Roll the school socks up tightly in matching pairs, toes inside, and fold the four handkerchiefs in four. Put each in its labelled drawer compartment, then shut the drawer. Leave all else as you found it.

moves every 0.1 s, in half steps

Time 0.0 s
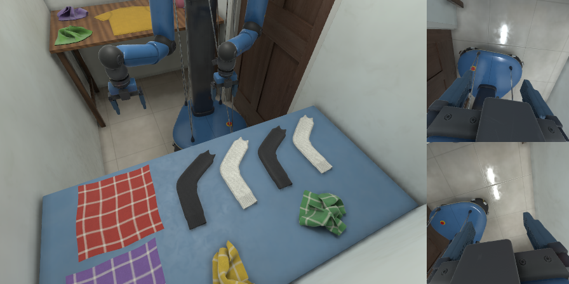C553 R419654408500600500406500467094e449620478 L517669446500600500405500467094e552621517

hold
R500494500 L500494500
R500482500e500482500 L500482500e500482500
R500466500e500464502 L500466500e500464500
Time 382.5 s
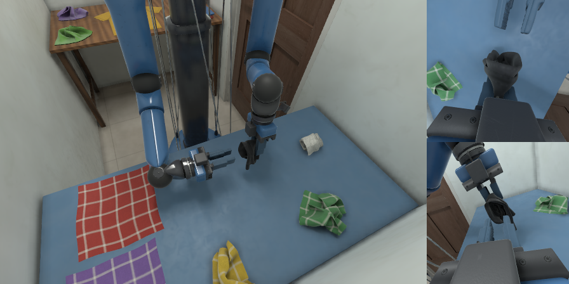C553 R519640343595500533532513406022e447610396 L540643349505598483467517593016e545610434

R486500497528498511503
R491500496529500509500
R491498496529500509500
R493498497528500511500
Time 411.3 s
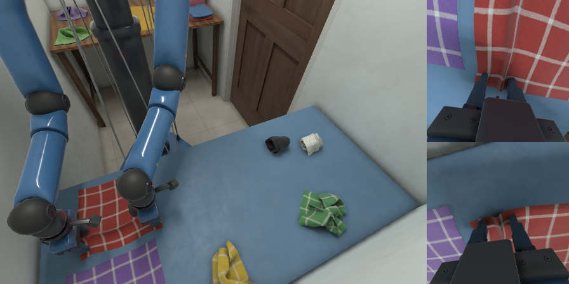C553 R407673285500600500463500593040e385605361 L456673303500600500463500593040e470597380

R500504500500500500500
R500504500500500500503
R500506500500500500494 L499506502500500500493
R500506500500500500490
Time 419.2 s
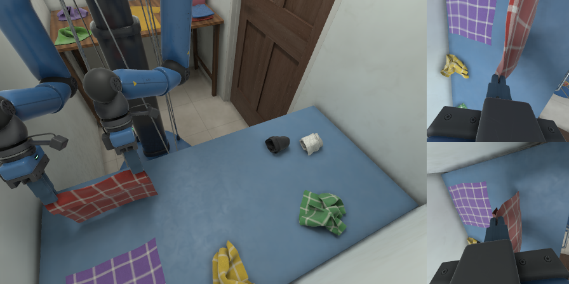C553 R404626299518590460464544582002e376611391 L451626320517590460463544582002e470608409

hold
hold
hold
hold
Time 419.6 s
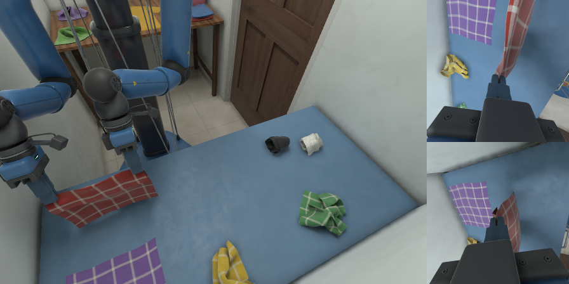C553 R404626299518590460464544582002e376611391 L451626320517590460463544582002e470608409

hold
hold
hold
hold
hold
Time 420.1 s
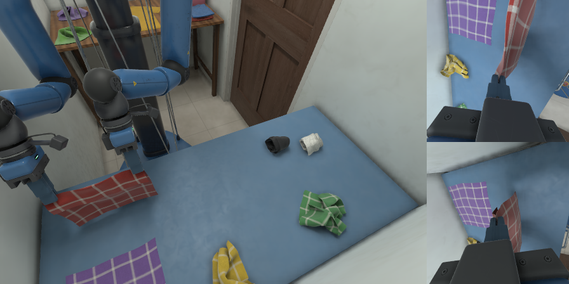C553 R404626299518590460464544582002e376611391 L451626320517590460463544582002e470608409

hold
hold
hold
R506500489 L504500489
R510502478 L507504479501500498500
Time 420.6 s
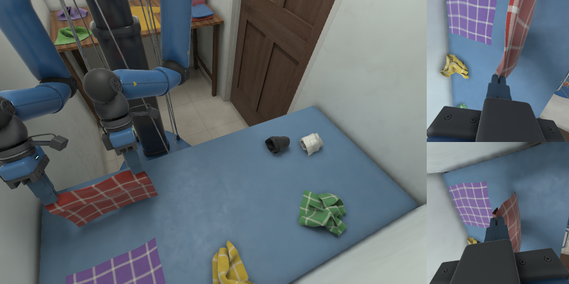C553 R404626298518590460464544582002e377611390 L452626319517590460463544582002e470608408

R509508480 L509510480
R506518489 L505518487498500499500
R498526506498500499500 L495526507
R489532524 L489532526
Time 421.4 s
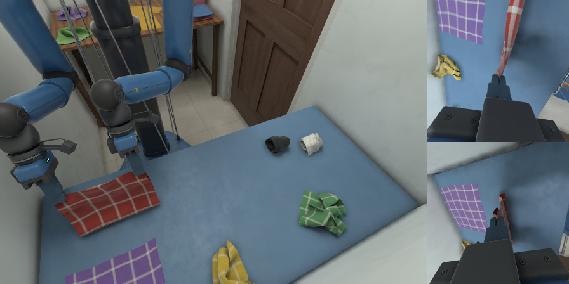C553 R402637303518590460464544582002e374610401 L449637325518590460464544582002e472610416

R484536533504500501500 L486534533504500501500
R485538531504500501500 L487536531506500502500
R489538524503500503500 L490538522506500502500
R495540513503500503500 L495542513
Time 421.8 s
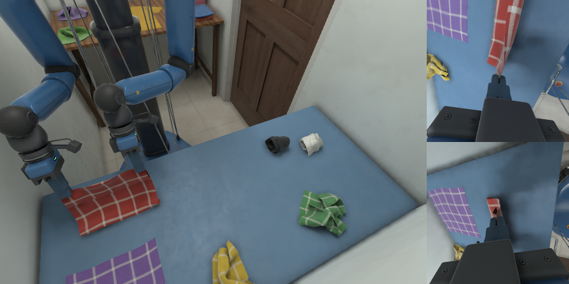C553 R398645310517591462463541583002e373609408 L446645331517591463463541583002e474610421

R498542506506500502500 L498542506503502503500
R499538502 L499538502505502504500
R501530498504500501500 L500530500
R500522500 L501522498502500501500
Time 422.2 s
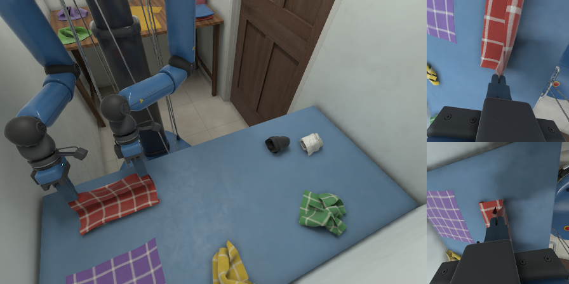C553 R398654310516593465462538585002e373609408 L446654332516592465463538585002e474610422

R500510500 L500512500
hold
R500500500
hold
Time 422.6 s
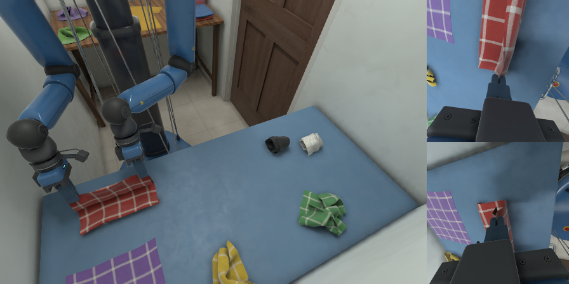C553 R398655310515593466462538585002e373609408 L446655332515593466463537585002e474610422

hold
hold
R500490500 L500490500
R499480502498500499500 L500480500498498499500
R499472502 L500470500496498499500
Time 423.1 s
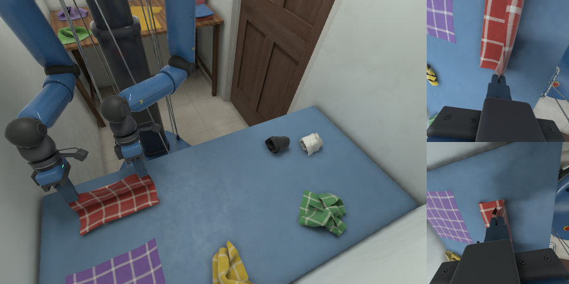C553 R398654310516593465462538585002e373609409 L446654332515593466463538585002e474610422

R499466504498500499500 L499464504
R499462504496500499500 L498462506496500499500
R497464509496500499500 L497464508
R494470517 L493472514
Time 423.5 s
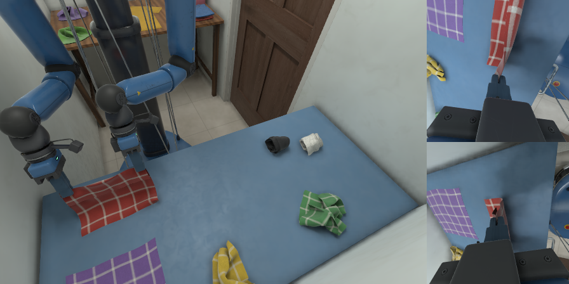C553 R398645312516591463463540584002e372609410 L446645333516591463463540583002e474610422

R490482522 L491482520
R491504518 L493504521
R493524512 L493524514
R497532508 L495532507
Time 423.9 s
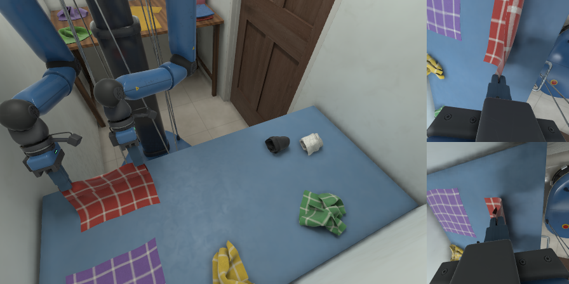C553 R396646316516591463463540584002e372608414 L444646337517591463463540583002e475611424

R499530504 L499530502
R500518500 L500518500
hold
L499500502498500499500
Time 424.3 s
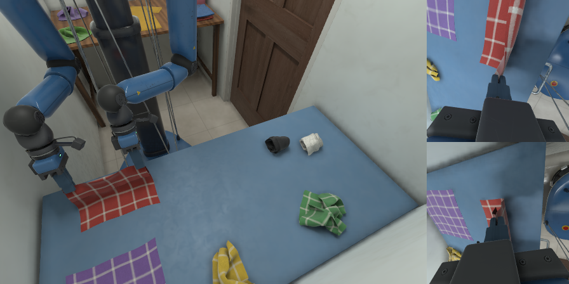C553 R396650316516591463463540584002e372608416 L444650337517592463463540584002e476611425

hold
L500498500
hold
hold
hold
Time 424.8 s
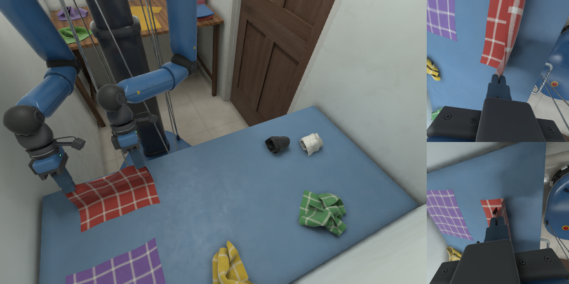C553 R396650316516591463463540584002e372608416 L444650337517591463463541583002e476611425

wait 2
R499506504 L502504501
R498512506500502500500 L501512503502500501500
R498518506 L499520504502502501500
R498524506502500501500 L499524504
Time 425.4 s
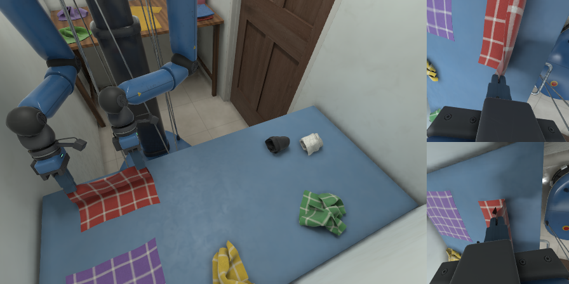C553 R396652317516592463464540584002e371607417 L444652337516592463463540584002e476611426

R499526504 L501526503500502500500
R502524501498502499500 L503524499
R506520489492502497500 L506522489494502498500
R510518478489500496500 L510518478489500496500
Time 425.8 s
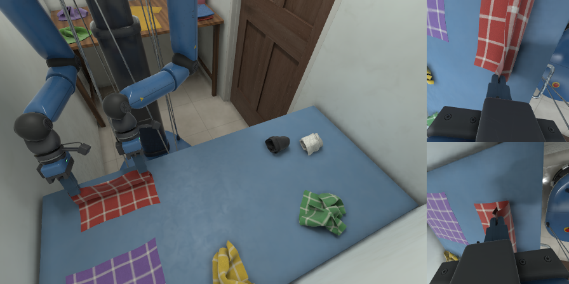C553 R396658316516591461464542583002e371607417 L444658337517591462464542584002e477611427

R512518472488500493500 L512516472487500495500
R511518474488500493500 L511518474487500495500
R507520481 L509522482491500497500
R503524491 L503524491498500499500
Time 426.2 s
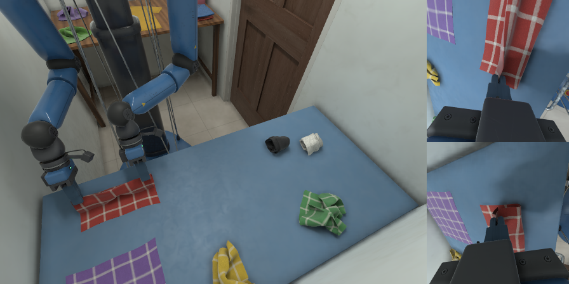C553 R398662311520587455466549580002e371608416 L447662331519587454466550580002e477611426

R500526500508500503500 L501524498508500503500
R498524506516500508500 L498524506517500506500
R498520506520500509500 L495520507520500509500
R498516506520500509500 L498516506522500510500
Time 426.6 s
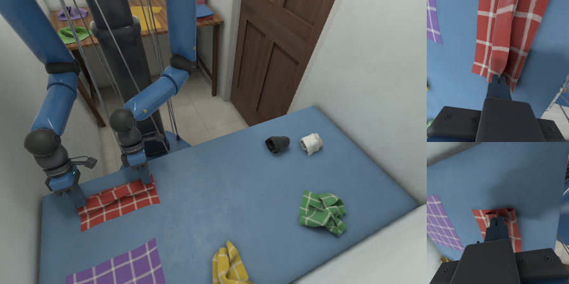C553 R398668311516592463464540584002e372609411 L446668332516592463464540584002e475611423

R498512506522500510500 L498512506522500510500
R499508504522500510500 L498510506520500509500
R498508506520500509500 L499508504520500509500
R499508504521500507500 L499508504520500509500
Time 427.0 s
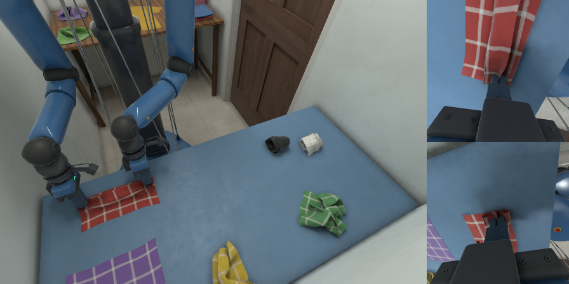C553 R398670313509597478462523589002e374610403 L446670333509597479462523589002e473610418

R499506502521500507500 L499506502520500509500
R499504502518500509500 L499504502519500507500
R499502502512500507500 L499502502513500505500
R500502500509500503500 L499502502509500503500
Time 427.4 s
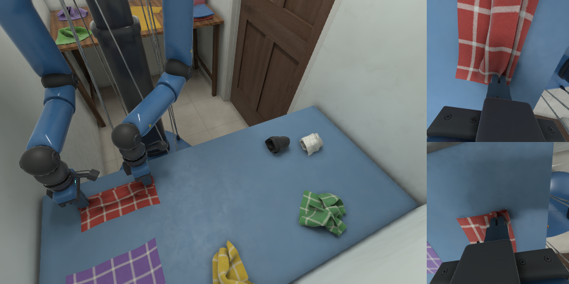C553 R398671313504599490461511591002e375611395 L446671333504599491461510591002e472609413

R500502500506500502500
hold
hold
R498504499502500501500 L500504500503500503500
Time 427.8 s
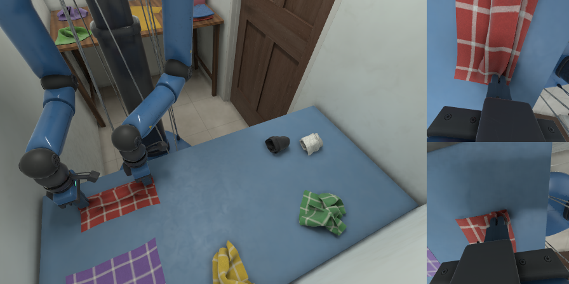C553 R398671313503600493461507592002e376611394 L446671333503600494461507592002e472609412

R498506499506500502510 L500506500505500504510
R498508499509500503504 L500508500508500503504
R500508500509500503511 L501508498509500503511
R501508498506500502500 L503510497508500503500
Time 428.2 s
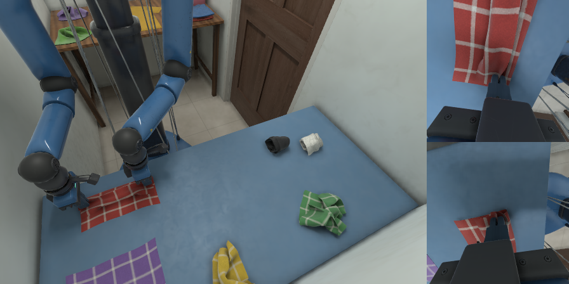C553 R398671313501600499461501592003e377611390 L445671333500600499461501592002e471608409

R499508496504500501522 L503508497504500501522
R499506496 L503506497
R502500494500500500511 L504502495500500500532
R502500494 L504502495
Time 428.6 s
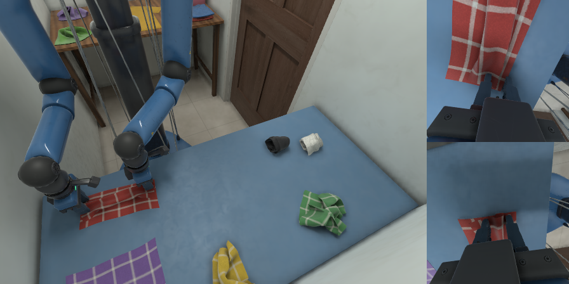C553 R398672312500600501461500592035e377611389 L446672332499600501461499592033e471608408

R503500492498500499512 L503502492498500499515
R503500491 L503502491
R505500493500500500511 L503502492500500500511
R505500493 L505502493
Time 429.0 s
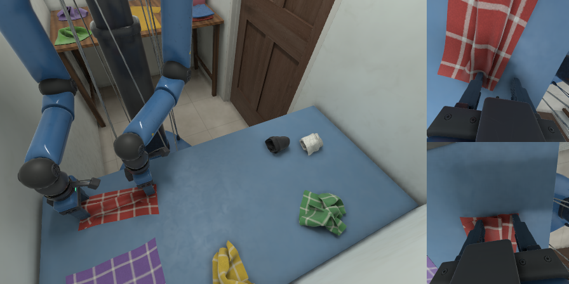C553 R399672310500600500461500592058e377611387 L447672331500600500461500592058e471608407

R503500492500500500509 L505502493500500500509
R503500492 L503502492
R502502494500500500505 L503502492500500500505
R502500494 L504502495
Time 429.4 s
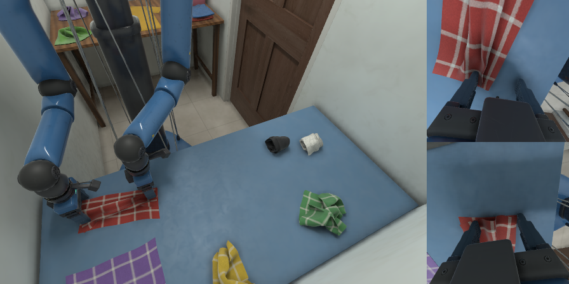C553 R399672309500600500461500592072e378610386 L447672329500600500461500592072e471608405

R501500496 L503502497
hold
hold
hold
R500492500 L500492500
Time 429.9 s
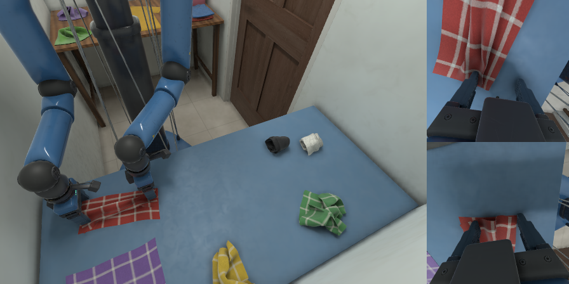C553 R399672308500600500461500592072e378610385 L448672329500600500461500592072e471608405

R500482500 L500482500
R500474500 L500474500
R502470501500500500483 L499472497500502500483
R503476499500502500500 L498478493500508500500
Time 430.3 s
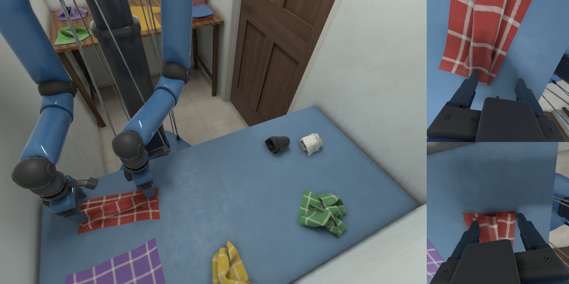C553 R399667308500600500461500592072e378610386 L448667329500600500461500592072e471608405

R503484497499506502469 L497484484500516500469
R505488498501508503500 L495488473500518500500
R506492496500506500478 L491492465500516500462
R504496495500504500500 L492498469501512498500
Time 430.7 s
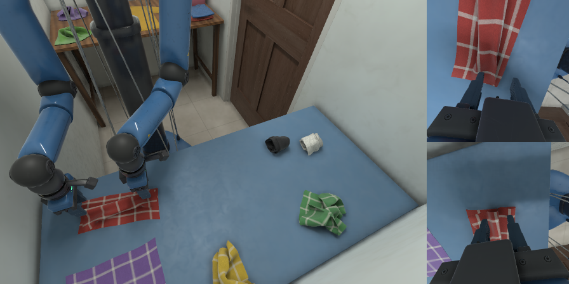C553 R400664308500600500465500594035e378610385 L446665323500600500473500596045e469606400

R503498497500504500500 L495498477500510500500
L498498489
hold
hold
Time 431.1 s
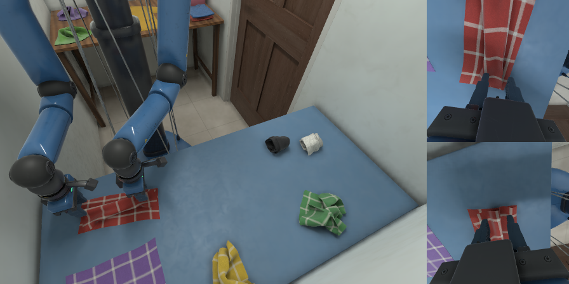C553 R401664307500600500467500594035e379610384 L446664320500600500477499597034e469605397

hold
hold
hold
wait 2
R502500501 L492502499500498500500
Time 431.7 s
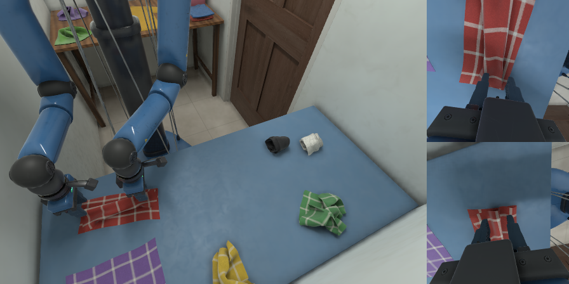C553 R401664307500600500467500594035e379610384 L446664320500600500477500597034e469605397

R501502503 L482502498501496498500
R501504503500502500500 L475502498501494498500
R501506503 L474504497498492499497
R501510503500502500500 L477508498498492499500
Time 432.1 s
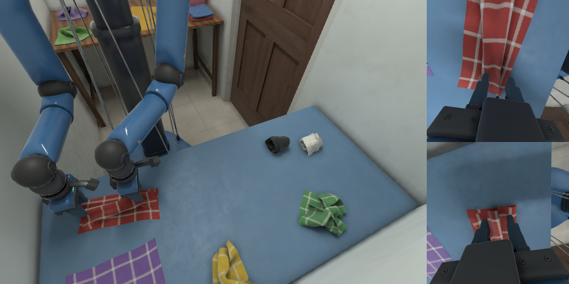C553 R401665308500600500468500595035e379610384 L441665320501600500473500596034e467604395

R501516503501502498497 L485510499500492500500
R502520501 L492518499
R502520501 L496524499
R500518500 L498520499
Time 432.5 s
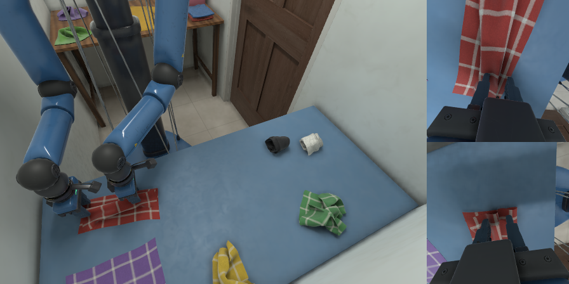C553 R401669308500600500468500595032e378610384 L438669320501600500469500595031e465603394

R500514500 L498516499
R500508500
L500502500
L502500501500500500497
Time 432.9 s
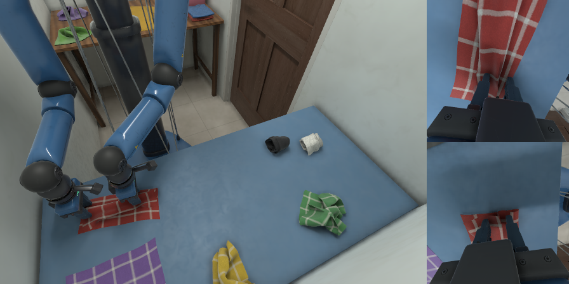C553 R401671308500600500468500595032e378610384 L438672319501600500469500595031e465603394

hold
L500500500
L500500500500500500496
L500500500500500500508
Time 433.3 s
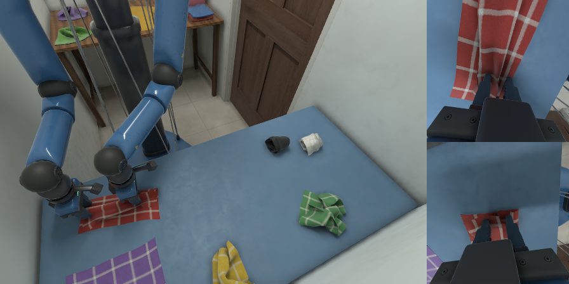C553 R401671308500600500468500595032e378610384 L438672319501600500469500595027e465603394

L500500500500500500503
hold
hold
R500500500500500500490 L499498502500500500490
hold
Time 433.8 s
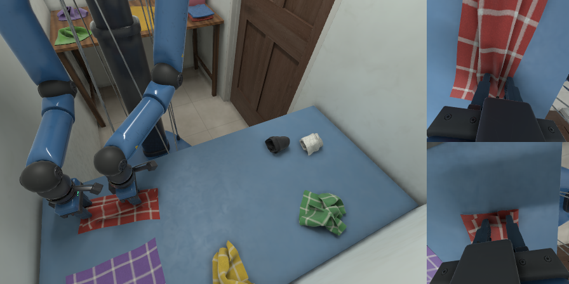C553 R401671308500600500468500595032e378610384 L438672319501600500469500595030e465603394

L500500500
R500498500500500500494
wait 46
R500500500500500500490 L500500500500500500490
hold
hold
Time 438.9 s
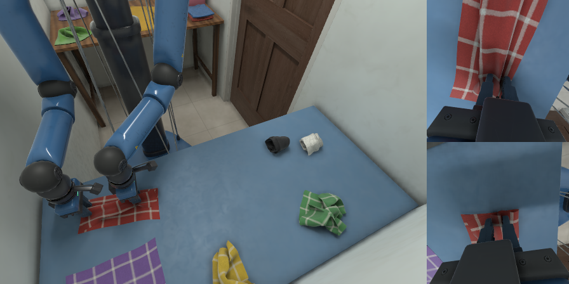C553 R401671308500600500468500595020e378610384 L438672319501600500469500595020e465603394

hold
hold
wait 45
R500500500500500500494 L499498502500500500495
R500500500500500500494 L499498502500500500495
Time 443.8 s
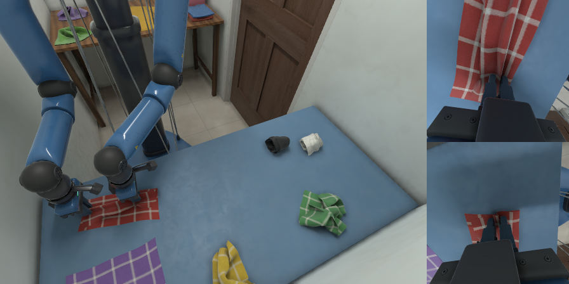C553 R401671308500600500468500595012e378610384 L438672320501600500469500595010e465603394

R500500500500500500494 L500500500500500500495
hold
hold
hold
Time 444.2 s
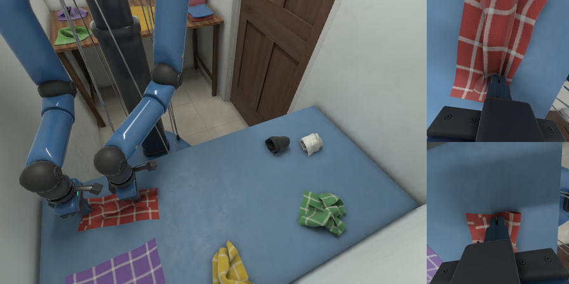C553 R402671308501600500468500595003e378610384 L438672319501600500469500595002e465603394

hold
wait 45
R499488502497500501500 L499488502498500499500
R499476502496502501500 L501474503494500500500
R501462504492502497500 L501462504492498499500
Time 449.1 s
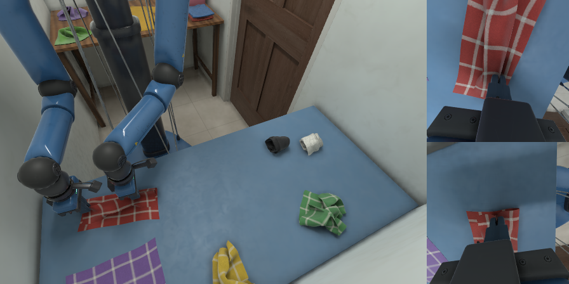C553 R401668308501600498469502595003e378610386 L438668320501600497469503595002e466604396

R502452507491500497500 L501452509491498497500
R503446510488498498500 L502444511489500496500
R505442510486498497500 L503440514487500495500
R508442518487498495500 L506442519485498495500
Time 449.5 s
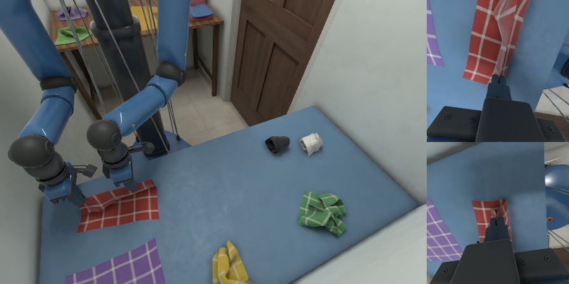C553 R402655310503599488468512594003e376611391 L439655323504599488468513594002e467606402

R512442521485498495500 L510444525485496495500
R515442524483498494500 L513444530485496495500
R516444527485498495500 L514444533484498492500
R517446529485496495500 L516444533486498493500
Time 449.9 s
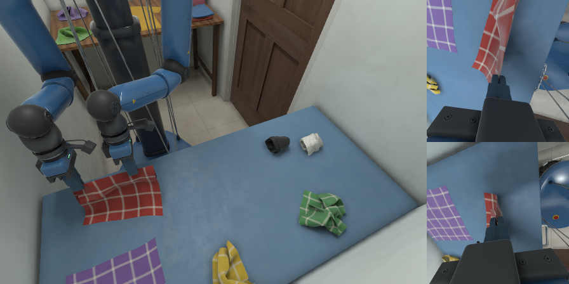C553 R406642316508597476468525591003e373610400 L442643329509597475467526591002e470609411

R517448529485496495500 L516446533487496495500
R517448529488496493500 L513448534487496495500
R516450531489496494500 L512452536488496493500
R514454531491498497500 L513456534489496494500
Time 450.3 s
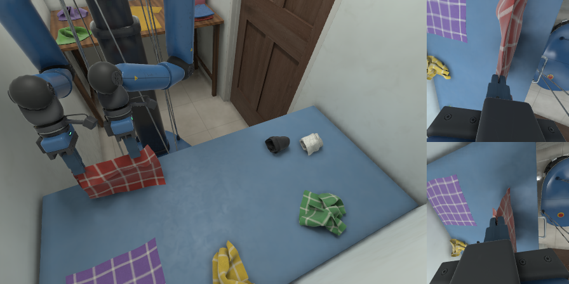C553 R409631323512594467466535587003e369609406 L445631337513593466466536587002e473610419

R513460528491498497500 L512460532491498497500
R511470523492498497500 L510470525494498498500
R507480515495498496500 L507480517497498497500
R504490508 L503490510
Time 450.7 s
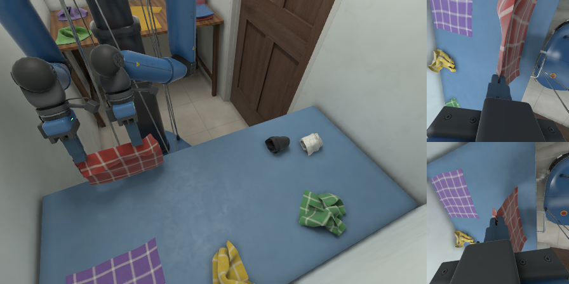C553 R411625328515591462466541585003e366608410 L447625342515591462465541585002e475611423

hold
hold
hold
hold
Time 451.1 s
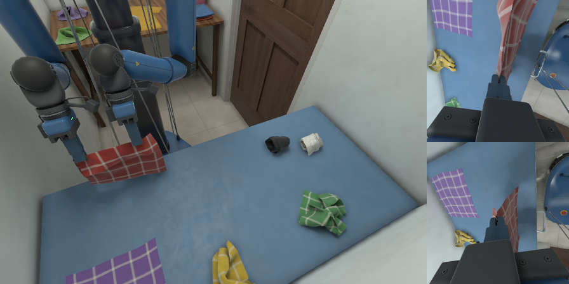C553 R412625327515591462466540585003e365608410 L447625342515591462465541585002e475611423

hold
hold
hold
hold
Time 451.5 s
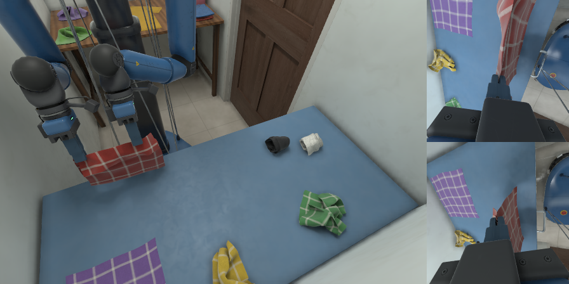C553 R412625328515591462466540585003e365608410 L447625342515591463465541585002e475611423

hold
hold
hold
hold
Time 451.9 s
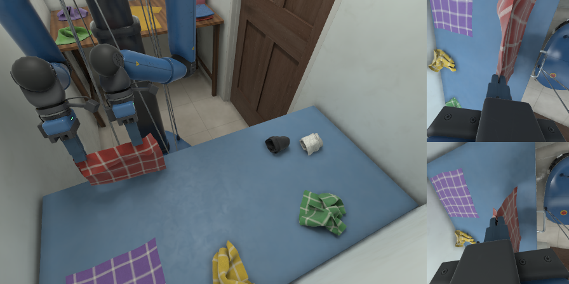C553 R412625328515591462466540585003e365608410 L447625342515591462465541585002e475611423

hold
hold
hold
hold
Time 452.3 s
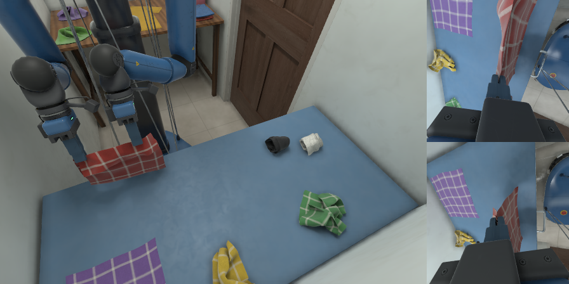C553 R412625327515591462466540585003e365608410 L447625342515591462465541585002e475611423

hold
hold
hold
hold
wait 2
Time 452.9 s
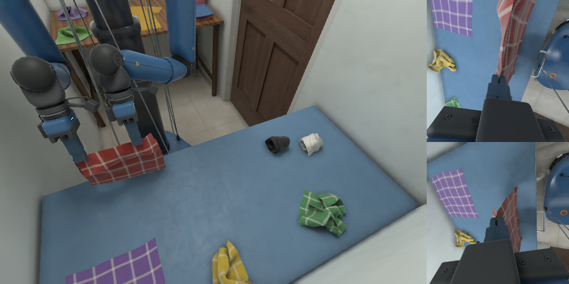C553 R412625327515591462466540585003e365608410 L447625342515591462465541585002e475611423

R503504492 L503504492
R506510483 L508510484498500499500
R509516474 L511516474
R512522466497498501500 L514522467498500499500
